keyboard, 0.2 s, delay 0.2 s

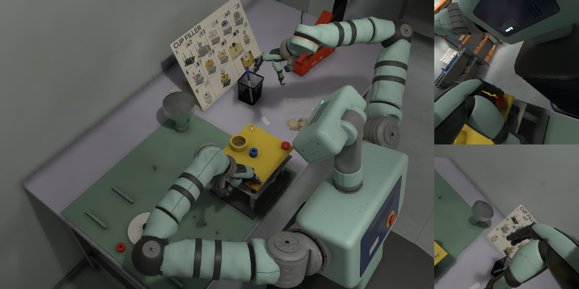R 152 898 1005, 0 100 0, -78 0 62, 81, tips 13 -10 103, 18 89 104, 3 90 105. L 65 1052 687, 0 100 0, -93 0 -38, 62, tips 13 10 103, 14 -93 102, 5 -37 62. Base. Camera 1993, -1 78 63, 100 1 0

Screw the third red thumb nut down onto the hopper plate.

R> a1 s1 L> w15 x4 index 0 1 1
